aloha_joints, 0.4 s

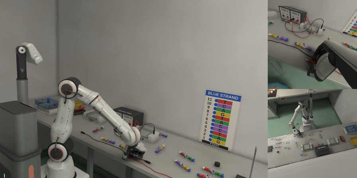R joints 57 2 129 36 64 -101, 408 -216 4, 2 35 -94, 100 -3 1, 8, tips 24 46 155, 25 88 157, 9 62 106, -14 57 94, -30 55 85. Torso joints 318. Base. Camera -588 -926 720, 80 56 -21, 59 -81 7
[0.993, 0.032, 2.257, 0.633, 1.124, -1.757, 0.06, 0.024, 0.046, 0.155, 0.025, 0.088, 0.157, 0.009, 0.062, 0.106, -0.014, 0.057, 0.094, -0.030, 0.055, 0.085, 0.318, 0.000, 0.000, 0.000]

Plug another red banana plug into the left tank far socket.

[0.993, 0.048, 2.267, 0.652, 1.107, -1.776, 0.06, 0.024, 0.046, 0.154, 0.025, 0.087, 0.156, 0.009, 0.062, 0.106, -0.014, 0.057, 0.094, -0.029, 0.055, 0.084, 0.318, 0.000, 0.000, 0.000]
